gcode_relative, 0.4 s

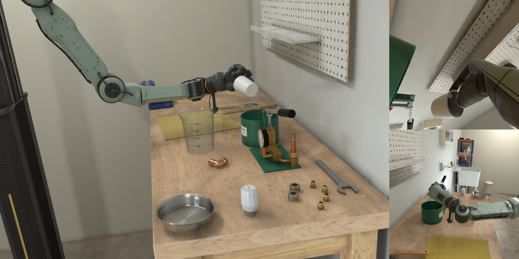R 763 -42 232, 29 -95 8, 85 30 43, 0, tips 18 46 148, 23 61 149, 8 54 76, -14 51 67. Camera 439 -1444 564, 7 94 -33, 99 -11 -9

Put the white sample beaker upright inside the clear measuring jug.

G91 G1 X-56.5 Y-9.0 Z15.9 A22.9 B-4.4 C-8.9 S0.0
